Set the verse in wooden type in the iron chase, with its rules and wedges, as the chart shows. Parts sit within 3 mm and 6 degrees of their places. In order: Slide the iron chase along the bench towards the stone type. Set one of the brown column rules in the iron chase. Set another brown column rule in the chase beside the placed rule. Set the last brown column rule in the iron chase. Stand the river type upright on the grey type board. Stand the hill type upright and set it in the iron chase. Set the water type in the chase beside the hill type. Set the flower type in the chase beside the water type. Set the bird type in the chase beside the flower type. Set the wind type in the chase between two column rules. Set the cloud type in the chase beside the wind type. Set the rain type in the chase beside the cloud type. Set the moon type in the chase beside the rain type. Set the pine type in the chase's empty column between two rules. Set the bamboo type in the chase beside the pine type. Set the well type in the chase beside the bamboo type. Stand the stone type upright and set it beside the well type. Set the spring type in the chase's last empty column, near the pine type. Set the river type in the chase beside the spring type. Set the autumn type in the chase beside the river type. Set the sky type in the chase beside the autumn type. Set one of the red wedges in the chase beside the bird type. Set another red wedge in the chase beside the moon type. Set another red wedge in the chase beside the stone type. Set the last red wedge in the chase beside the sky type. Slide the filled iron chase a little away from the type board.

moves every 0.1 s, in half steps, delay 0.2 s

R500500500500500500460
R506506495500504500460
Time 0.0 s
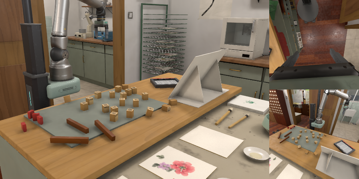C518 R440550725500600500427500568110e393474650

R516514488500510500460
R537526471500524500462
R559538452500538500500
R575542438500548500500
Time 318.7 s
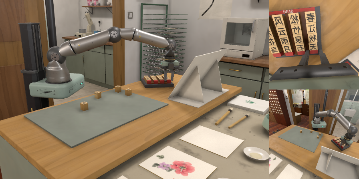C518 R562609635500600500599500514035e472536632

R463476511500466500500
R446492515500450500500
R436500517500440500500
R430500518500434502500
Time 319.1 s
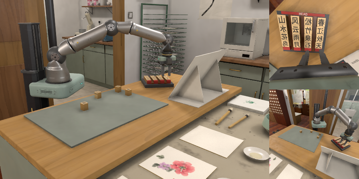C518 R555602636501600500594499534035e468526633

R428500518500432502500
R428500518500432500500
R428498518500432500500
R428498518500432502500
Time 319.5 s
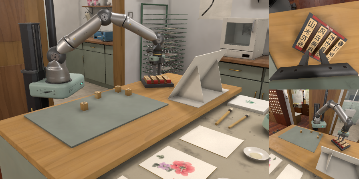C518 R540603641500600500566500575035e458510633

R428500518500432502500
R428502518500434500500
R439502515500442500500
R451504512500452500500
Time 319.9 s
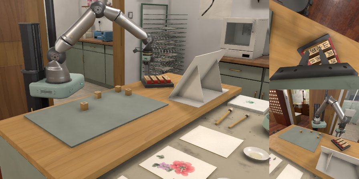C518 R524602645500600500518500598035e448499630

R469512507500470502500
R484516505500486502500
R494514503
R498506500500498500500
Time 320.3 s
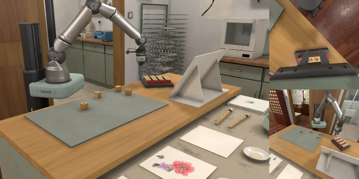C518 R514604647500600500488500599035e443493628

R500502500
hold
hold
hold
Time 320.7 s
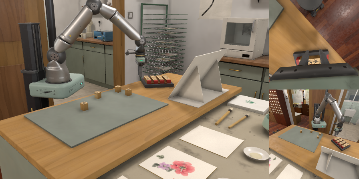C518 R514606648500600500486500599035e443494628

R500512498500500500540
R500526498500500500540
R500544498500500500540
R500554498500500500515
R500546498
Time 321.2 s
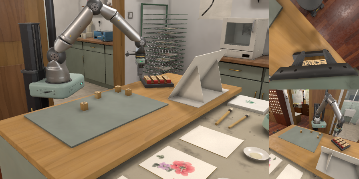C518 R514608647500600500486500599075e444495628

R502530498
R512514501
R522504502
R526502502
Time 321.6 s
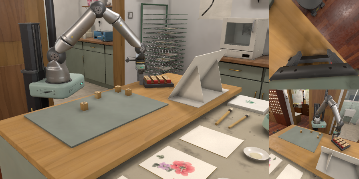C518 R514618647500600500486500599090e449499629

R532500501
R560500501
R580500501
R570500500
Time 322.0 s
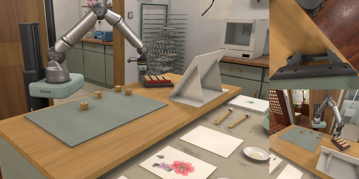C518 R517619647498600500486500599090e452502629

R548500498
R516500495
R493500493
R488500495
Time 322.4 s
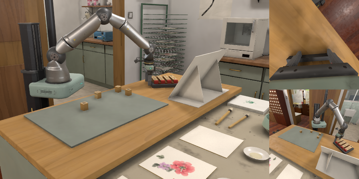C518 R529619647498600500486500599090e458509629

hold
hold
hold
R500468500500500500510
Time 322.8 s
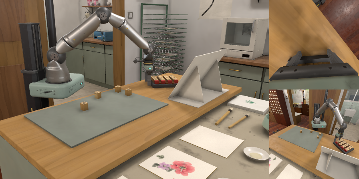C518 R527619646500600500486500599090e456507629

R500432500
R502394500
R508374501
R528384498
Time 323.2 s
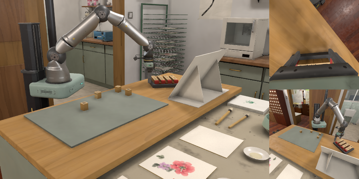C518 R527611646500600500486500599100e453503628

R552410498
R578430501
R588440500
R572456498
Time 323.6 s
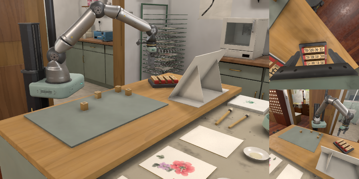C518 R534586646500600500486500599100e450500628

R546470500
R522484502
hold
hold
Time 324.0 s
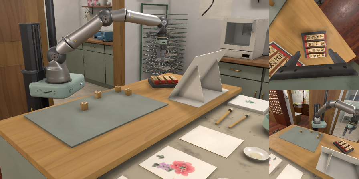C518 R549575646500600500486500599100e460512629

hold
hold
R500500500
hold
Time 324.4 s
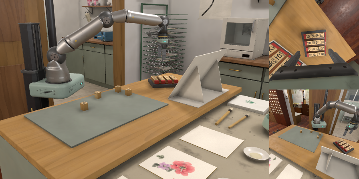C518 R550575646500600500486500599100e461513630

hold
hold
hold
hold
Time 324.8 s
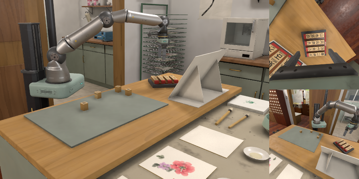C518 R550575646500600500486500599100e461513630

done
